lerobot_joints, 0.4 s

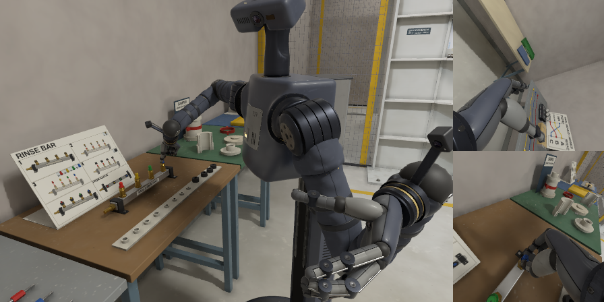R joints 100 90 -127 122 -141 90 -20, 377 -534 103, 36 -12 -93, -34 -94 -1, 2, tips 15 34 124, 16 56 126, 7 45 62, -10 42 56, -22 41 51. L joints -16 10 104 143 88 -85 85, 221 495 362, 95 -30 5, -29 -90 33, 96, tips 15 12 123, 21 -106 124, 4 -106 125, -13 -107 122, -28 -104 102. Torso joints 733. Base. Camera 385 766 575, -22 -92 -33, -97 25 -3
{"right_j1.pos": 99.7, "right_j2.pos": 90.1, "right_j3.pos": -127.0, "right_j4.pos": 122.1, "right_j5.pos": -141.3, "right_j6.pos": 90.1, "right_j7.pos": -20.0, "right_grip.pos": 2, "right_thumb_x.pos": 15.4, "right_thumb_y.pos": 33.6, "right_thumb_z.pos": 124.2, "right_index_x.pos": 16.3, "right_index_y.pos": 56.4, "right_index_z.pos": 125.8, "right_middle_x.pos": 6.6, "right_middle_y.pos": 44.9, "right_middle_z.pos": 62.5, "right_ring_x.pos": -9.9, "right_ring_y.pos": 42.4, "right_ring_z.pos": 56.1, "right_little_x.pos": -21.7, "right_little_y.pos": 41.3, "right_little_z.pos": 51.0, "left_j1.pos": -15.9, "left_j2.pos": 9.8, "left_j3.pos": 103.7, "left_j4.pos": 142.9, "left_j5.pos": 87.9, "left_j6.pos": -84.9, "left_j7.pos": 84.6, "left_grip.pos": 100, "left_thumb_x.pos": 15.0, "left_thumb_y.pos": 12.0, "left_thumb_z.pos": 123.1, "left_index_x.pos": 21.1, "left_index_y.pos": -105.6, "left_index_z.pos": 124.2, "left_middle_x.pos": 4.0, "left_middle_y.pos": -106.2, "left_middle_z.pos": 125.3, "left_ring_x.pos": -12.6, "left_ring_y.pos": -106.9, "left_ring_z.pos": 121.5, "left_little_x.pos": -28.2, "left_little_y.pos": -104.4, "left_little_z.pos": 102.2, "t1.pos": 733.1, "forward.pos": 0.0, "left.pos": 0.0, "turn_left.pos": 0.0}

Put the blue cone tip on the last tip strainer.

{"right_j1.pos": 100.3, "right_j2.pos": 90.9, "right_j3.pos": -125.9, "right_j4.pos": 122.8, "right_j5.pos": -140.8, "right_j6.pos": 91.2, "right_j7.pos": -21.2, "right_grip.pos": 8, "right_thumb_x.pos": 15.5, "right_thumb_y.pos": 29.5, "right_thumb_z.pos": 124.4, "right_index_x.pos": 15.5, "right_index_y.pos": 60.5, "right_index_z.pos": 126.0, "right_middle_x.pos": 6.6, "right_middle_y.pos": 44.9, "right_middle_z.pos": 62.3, "right_ring_x.pos": -9.9, "right_ring_y.pos": 41.4, "right_ring_z.pos": 56.1, "right_little_x.pos": -21.2, "right_little_y.pos": 40.9, "right_little_z.pos": 51.3, "left_j1.pos": -15.9, "left_j2.pos": 9.8, "left_j3.pos": 103.7, "left_j4.pos": 142.9, "left_j5.pos": 88.0, "left_j6.pos": -84.9, "left_j7.pos": 84.6, "left_grip.pos": 100, "left_thumb_x.pos": 15.0, "left_thumb_y.pos": 12.0, "left_thumb_z.pos": 123.1, "left_index_x.pos": 21.1, "left_index_y.pos": -105.6, "left_index_z.pos": 124.2, "left_middle_x.pos": 4.0, "left_middle_y.pos": -106.2, "left_middle_z.pos": 125.3, "left_ring_x.pos": -12.6, "left_ring_y.pos": -106.9, "left_ring_z.pos": 121.5, "left_little_x.pos": -28.2, "left_little_y.pos": -104.3, "left_little_z.pos": 102.2, "t1.pos": 733.1, "forward.pos": 0.0, "left.pos": 0.0, "turn_left.pos": 0.0}
